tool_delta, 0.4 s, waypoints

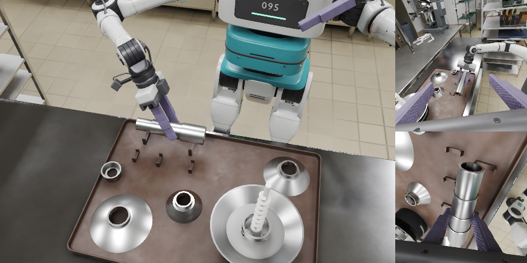R -77 859 668, 39 86 -32, 16 28 95, 48. L 219 496 745, -86 49 -16, -18 1 98, 128. Camera 948, -1 79 61, 100 1 0

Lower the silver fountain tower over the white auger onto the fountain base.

R424430463508523456481 L500500500
